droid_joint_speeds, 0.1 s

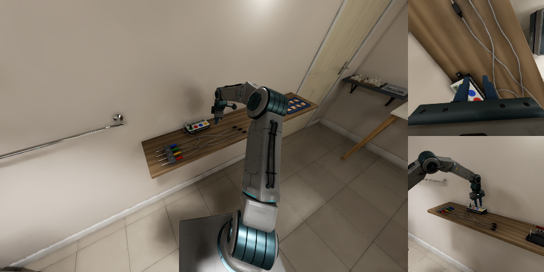R joints 23 47 32 76 -24 51 -72, 720 -38 115, 22 7 -97, -97 14 -21, 28. Torso joints 571. Base. Camera 4 139 686, 71 -9 -70, -13 -99 0

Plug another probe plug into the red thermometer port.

[-0.32, 0.09, -0.44, -0.19, -0.68, 0.20, -0.21, 0.75, 0.000, 0.000, 0.000, 0.00]
